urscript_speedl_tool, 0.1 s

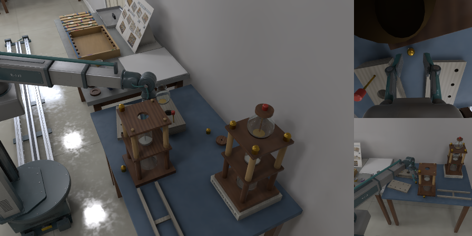R -118 929 970, 4 98 -20, -98 -1 -21, 44. Camera 1011, 0 67 75, 100 1 0

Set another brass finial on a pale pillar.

speedl(in_tool([-0.004, -0.005, 0.014, 0.00, 0.00, 0.00]), a=5)
rq_move(139)
